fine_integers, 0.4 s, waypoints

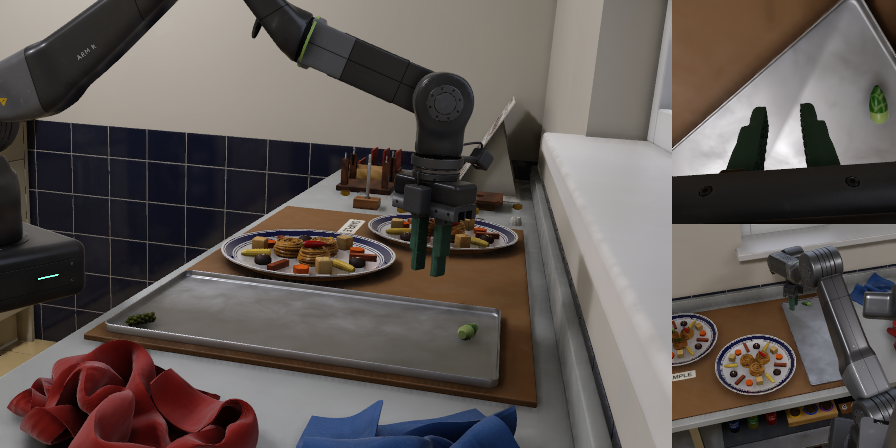R 656 341 82, -1 1 -100, 98 -19 -1, 25. Base. Camera 1138 -518 356, -59 78 -22, 79 61 6
65570,34149,8226,-24137,-19971,7,2545,0,0,0

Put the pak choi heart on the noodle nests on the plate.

74029,30270,7501,-22554,-21807,-2,2545,6,1,-4
